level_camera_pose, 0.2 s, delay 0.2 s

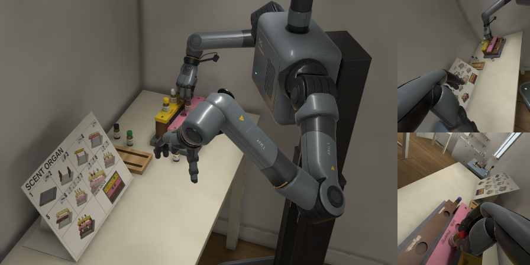R 6 1158 1800, 1 100 2, -39 2 -92, 13, tips 16 30 123, 25 60 125, 6 60 125, -14 43 56. L -8 854 1025, -1 100 0, 53 1 -85, 96, tips 17 13 122, 29 -106 123, 6 -107 125, -18 -107 121. Base. Camera 1308, 2 59 81, 100 -4 0
R502789700501600502461502408013t500500500i500500500m500500500r500500500 L498714506499600500553501415096t500500500i500500500m500500500r500500500 B500500500

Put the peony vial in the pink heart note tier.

R501787700501600502461502408020t500497500i500504500m500503500
